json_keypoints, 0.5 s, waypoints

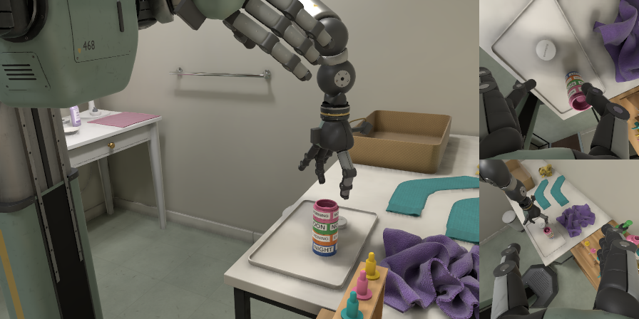R 499 -180 444, 50 56 -66, 68 -73 -10, 126, tips 0 -75 145, 23 74 147, 0 74 147, -23 74 147. L 575 116 132, 1 -1 -100, 55 -83 2, 74, tips 0 46 145, 23 -102 130, 0 -46 147, -23 -102 129. Camera 585 -709 473, -24 91 -33, 97 24 -4
{"right": {"points": [438.6, -247.1, 523.9, 448.8, -127.2, 451.5, 548.3, -233.2, 437.4], "thumb": [0.0, -75.3, 145.1], "index": [23.0, 73.6, 146.7], "middle": [0.0, 73.6, 146.7], "ring": [-23.0, 73.6, 146.7]}, "left": {"points": [573.7, 117.5, 251.7, 601.0, 76.9, 132.5, 549.1, 155.6, 131.1], "thumb": [0.0, 46.5, 144.6], "index": [23.0, -101.8, 130.0], "middle": [0.0, -45.5, 146.7], "ring": [-23.0, -102.3, 129.5]}}

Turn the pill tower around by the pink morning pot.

{"right": {"points": [438.8, -246.9, 523.6, 449.0, -126.9, 451.2, 548.5, -233.0, 436.9]}, "left": {"points": [563.5, 65.6, 258.1, 543.2, 21.3, 138.7, 585.6, 105.6, 137.5], "thumb": [0.0, 46.9, 144.9], "index": [23.0, -103.2, 128.4], "middle": [0.0, -45.7, 146.3], "ring": [-23.0, -103.3, 128.4]}}
